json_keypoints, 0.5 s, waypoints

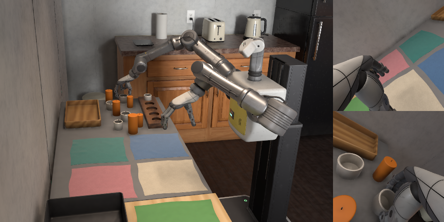R 624 -603 37, 0 0 -100, 90 -43 0, 48, tips 13 18 134, 26 82 135, 6 83 135, -11 45 62. L 493 259 224, 0 0 -100, -100 0 0, 104, tips 9 10 133, 25 -112 135, 7 -113 135, -11 -113 131. Base. Camera 862 1627 853, -21 -90 -38, -98 22 3
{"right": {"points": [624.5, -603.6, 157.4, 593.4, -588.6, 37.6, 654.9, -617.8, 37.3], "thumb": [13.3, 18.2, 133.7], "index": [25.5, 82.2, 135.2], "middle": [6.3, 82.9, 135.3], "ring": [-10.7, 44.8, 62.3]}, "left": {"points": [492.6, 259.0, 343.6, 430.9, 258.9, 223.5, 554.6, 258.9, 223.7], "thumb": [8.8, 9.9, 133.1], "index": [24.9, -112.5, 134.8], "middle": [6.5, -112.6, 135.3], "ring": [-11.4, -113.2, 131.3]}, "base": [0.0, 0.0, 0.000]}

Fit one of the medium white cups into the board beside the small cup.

{"right": {"points": [624.3, -603.8, 193.6, 600.1, -592.0, 73.7, 648.0, -614.8, 73.5], "thumb": [13.3, 33.2, 131.7], "index": [24.6, 74.6, 134.2], "middle": [6.3, 75.9, 133.9], "ring": [-10.7, 45.8, 60.3]}, "left": {"points": [492.7, 259.3, 343.5, 431.0, 259.2, 223.4, 554.7, 259.2, 223.6]}}
